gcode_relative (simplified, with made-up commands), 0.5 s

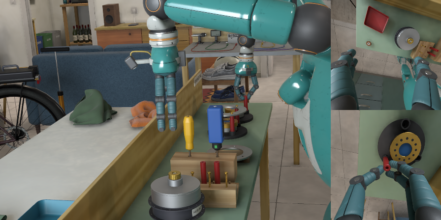R 247 -685 88, 4 1 -100, 99 11 4, 4, tips 0 -11 146, 12 14 147, -12 6 143. L 477 402 330, -1 0 -100, 0 -100 0, 126, tips 0 75 145, 12 -74 147, -12 -74 147. Base. Camera 385 1495 637, 9 -96 -26, -100 -7 -7

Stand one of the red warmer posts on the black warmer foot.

T1 G91 G1 X-0.2 Y0.2 Z-1.7 A0.0 B0.0 C0.0 S0.0
T1 M100 (thumb) 0.0 -3.2 0.9
T1 M100 (index) 0.0 6.7 2.3
